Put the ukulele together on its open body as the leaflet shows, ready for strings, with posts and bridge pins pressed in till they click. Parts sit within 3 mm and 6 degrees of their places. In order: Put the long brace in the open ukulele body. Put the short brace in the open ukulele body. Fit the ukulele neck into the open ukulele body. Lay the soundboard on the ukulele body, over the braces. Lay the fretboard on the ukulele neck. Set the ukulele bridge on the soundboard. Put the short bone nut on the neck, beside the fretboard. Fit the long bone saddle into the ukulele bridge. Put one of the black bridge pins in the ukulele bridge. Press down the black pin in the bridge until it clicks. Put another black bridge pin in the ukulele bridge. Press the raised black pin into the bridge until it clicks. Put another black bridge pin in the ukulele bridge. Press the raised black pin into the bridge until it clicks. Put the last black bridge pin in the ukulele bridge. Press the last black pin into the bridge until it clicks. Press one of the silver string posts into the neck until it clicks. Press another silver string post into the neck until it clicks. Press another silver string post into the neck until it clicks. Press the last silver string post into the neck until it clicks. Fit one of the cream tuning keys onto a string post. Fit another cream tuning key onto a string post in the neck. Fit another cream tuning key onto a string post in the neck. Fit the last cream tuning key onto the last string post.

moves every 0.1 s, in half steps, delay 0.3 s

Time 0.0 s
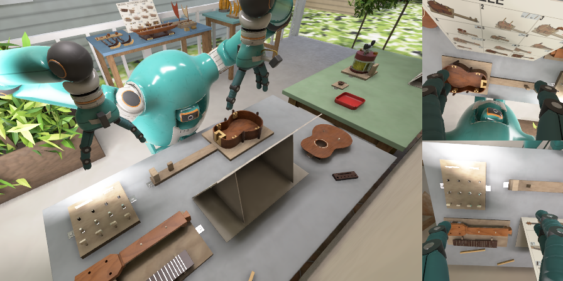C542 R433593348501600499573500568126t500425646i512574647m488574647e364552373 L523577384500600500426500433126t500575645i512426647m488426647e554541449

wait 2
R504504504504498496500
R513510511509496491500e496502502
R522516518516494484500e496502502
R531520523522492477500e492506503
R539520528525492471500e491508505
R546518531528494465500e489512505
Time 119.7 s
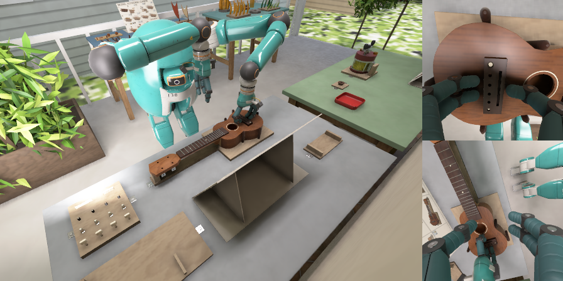C542 R490603432501600500464500593048t500467646i512532647m488532647e427554392 L533644440498600497419497441036t500527630i512475631m488474631e572560500

L498430500
L500420500e494462515
L500426500e494462515
L500440500e495474511
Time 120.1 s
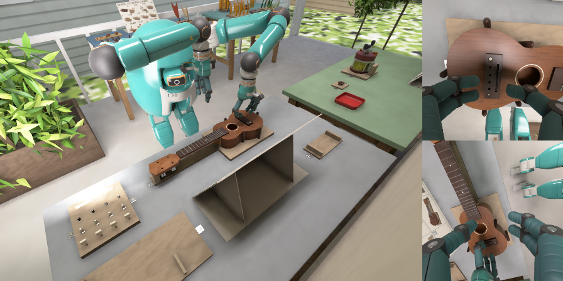C542 R490603432501600500464500593048t500467646i512532647m488532647e427554392 L533633440498600497420497441036t500527630i512474631m488474631e572556502

L500468500e498488504
Le498498500
L500504500
hold
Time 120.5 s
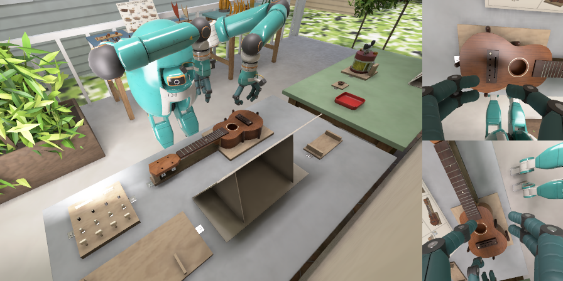C542 R490603432502600500464500593048t500467646i512532647m488532647e427554392 L533618440499600497419497441036t500527630i512474631m488474631e571549505

hold
hold
R500498500 L500498500
R500482502498500498500e504514502 L500482500498500500500e504512504
R498462502e507518507 L500460500498500498500e505518507
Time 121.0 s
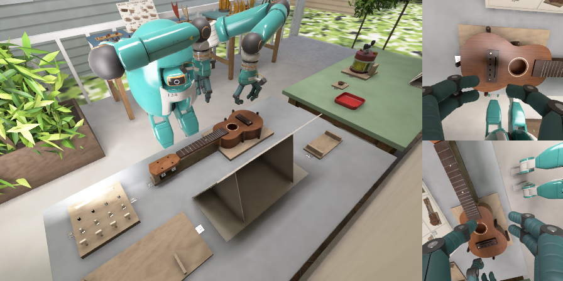C542 R490603432501600500464500593048t500467646i512532647m488532647e427554392 L533619440499600497419497441036t500527630i512474631m488474631e571549505

R498450504498500498500e502502518 L500448502498500498500e499510508
R498454502e499494524 L498454502e493506507
R500466500e495496527 L500466500e487506506
R502490496502500502500e497512523 L500492500502500502500e488522501
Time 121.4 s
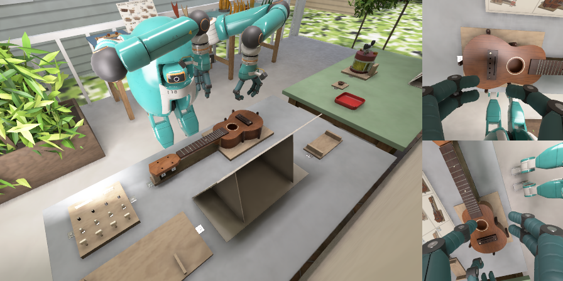C542 R490597432503600499464502593048t500467646i512532647m488532647e427555393 L533612440499600496419497441036t500527630i512474631m488474631e572550506

R504508496504500504500e503526510 L502512498504500502500e495534494
R502512498e506522501 Le501526492
hold
hold
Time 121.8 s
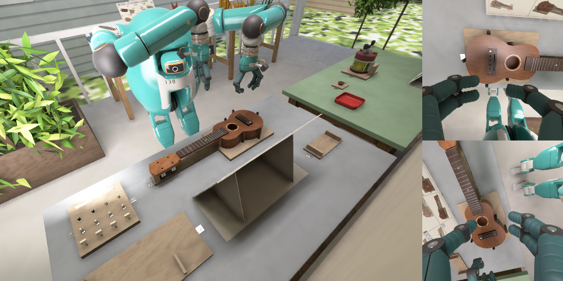C542 R490591432502600499464501593048t500467646i512532647m488532647e426555398 L532606440498600496420497441036t500527630i512474631m488474631e569553508

hold
R489488491500504500500t500502499i500498499m500498499e483480494 L501486506500494500500t500506500i500493500m500494500
R475478479498512498500t500506499i500495499m500495499e462458488 L503474512498486502500t500510506i500485511m500485511
R455486461498526496500t500502500i500498500m500498500e429446482 L506476517496470502500t500517515i500482515m500482515
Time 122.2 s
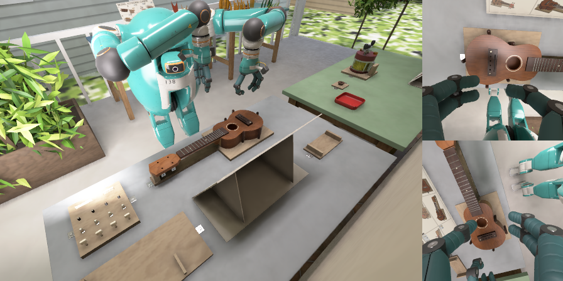C542 R490592432501600500464500593048t500467646i512532647m488532647e427558399 L533607440499600497419497441036t500527630i512474631m488474631e569556507

R435504443498538496500t500505499i500496499m500496499e401448479 L507490525494452503500t500521515i500479513m500479513
R420520431498544496500t500498500i500501500m500501500e387476479 L510504531494440505500t500516509i500487506m500487506
R413530427498546496500m500501500e383504483 L514514537495436507500i500493502
R413538425497544494500t500497501 L515524543495434509500
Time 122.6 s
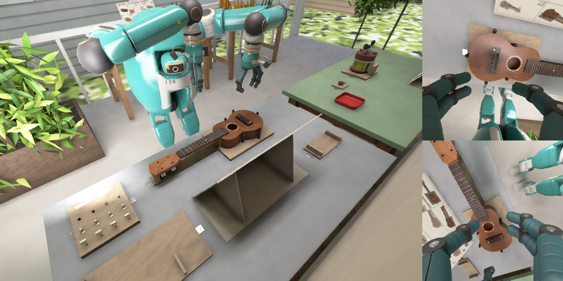C542 R483590426503600499478502597042t500471645i512529646m488529647e418551396 L534604443498600495431495428067t500541640i512457643m488457643e570554510

R413542425497540494500 L515530547495434509500t500501499i500499500
R413546427498538496500 L518536548495434511500
R415546427498538496500 L517538546495434511500
R417550429500536496500 L518542548497434510500
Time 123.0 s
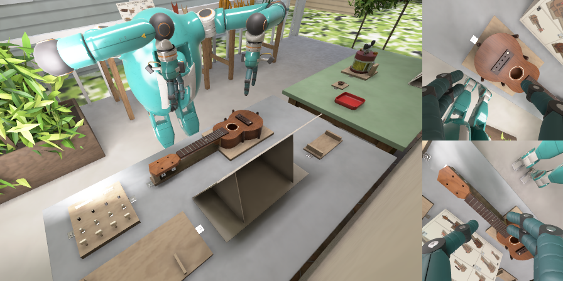C542 R464597409506600495511504599044t500469645i512529646m488530646e393549392 L537608451496599489474489404089t500553646i512447647m488447647e573553522

R415552429499536494500 L518546550497434512500
R415552429497536494500 L518548548496434515500
R417552429497536494500 L517550546496434515500
R417554429499536494500 L517550544498436514500
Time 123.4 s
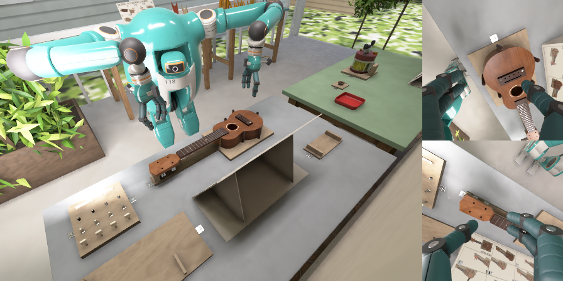C542 R446608393508599493539503592044t500469646i512530646m488530646e369554396 L540617462494599484524486404089t500554645i512447647m488447647e574554538

R417556429499538494500 L517552542498436516500
R420558431499540492500 L515556541498438516500
R422560433499540492500 L513558539498442516500
R424564436499538492500 L509554529498452514500
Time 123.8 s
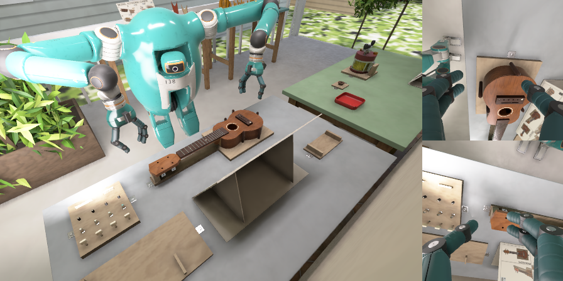C542 R427620377511599490563501578044t500469646i512530646m488530646e351556403 L544628471492597478569489428090t500554645i512447647m488447647e572554552

R429566440499536492500 L508548521499462510500
R442562450499532494500 L505540511501478506500
R458556465499526494500 L503532506500490502500e504504496
R476546481500516496500 L502518502e501504494
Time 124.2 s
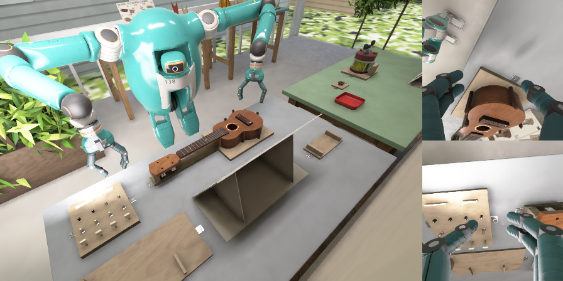C542 R410634362513598486583497556044t500469646i512530646m488530646e343557409 L547640479490596473592498461090t500554645i512447647m488447647e570554561

R487532491
R495510494
R498514502
hold
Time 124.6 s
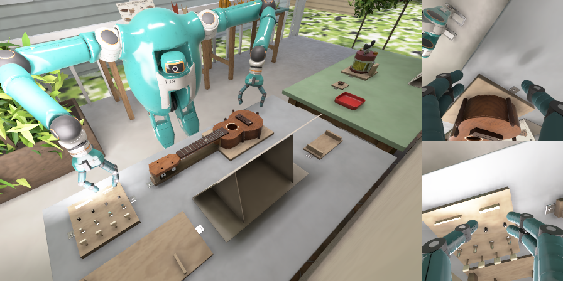C542 R402644355515598484591493541044t500469646i512530646m488530646e341561410 L547645479491596472595500469090t500554645i512447647m488447647e570555560

L500498500
hold
hold
R500510504
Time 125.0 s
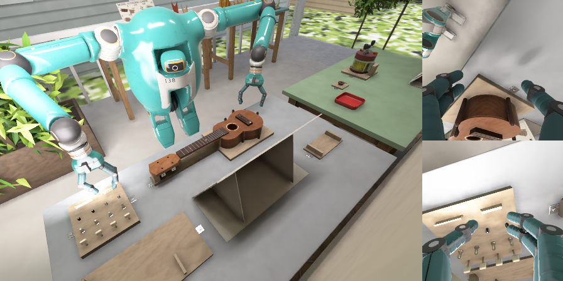C542 R402646355514598484591493541044t500469646i512530646m488530646e341561410 L547645480491596472595500469090t500554645i512447647m488447647e570555560

R499520506498502500500
R499522506e502502496
R500518502
R500516500
